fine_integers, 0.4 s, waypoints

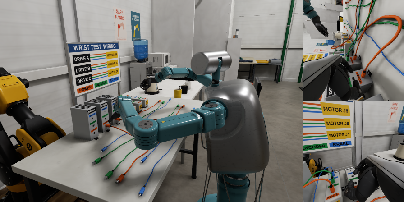R 676 -182 190, 46 52 -72, 79 -62 5, 12, tips 18 27 107, 17 66 108, 7 44 74. L 689 193 92, 70 12 -70, -16 99 0, 14, tips 17 -26 106, 17 -68 108, 7 -43 74. Base. Camera 48 1043 530, 39 -87 -30, -91 -41 -2
67603,-18202,18964,-23967,-11967,-10000,1243,1775,2746,10668,1733,6607,10775,658,4371,7364,68864,19319,9221,-1951,23441,793,1441,1717,-2627,10646,1711,-6819,10821,663,-4317,7354,0,0,0

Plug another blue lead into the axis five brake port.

65525,-24649,20560,-25279,-14783,-7182,1176,1775,2819,10666,1680,6678,10841,658,4345,7307,66393,23736,10201,-4702,23180,1946,1580,1709,-2632,10669,1683,-6851,10805,663,-4312,7372,3,-1,0
